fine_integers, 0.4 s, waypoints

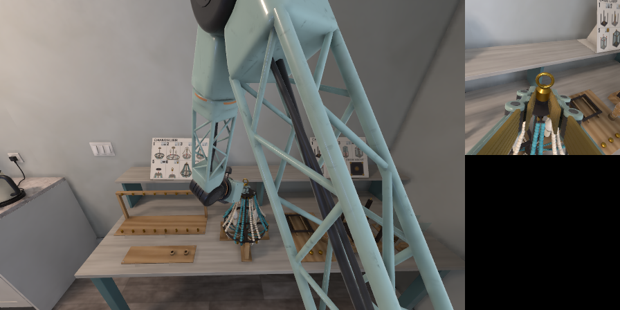R 735 143 409, 72 -43 -54, -51 -86 2, 25. Base. Camera 72 209 907, 91 -1 -42, -1 -100 0
73542,14294,40892,24564,-6549,13442,2514,0,0,0

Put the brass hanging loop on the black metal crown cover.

75330,13273,40492,23651,-6249,15079,1960,-2,45,2
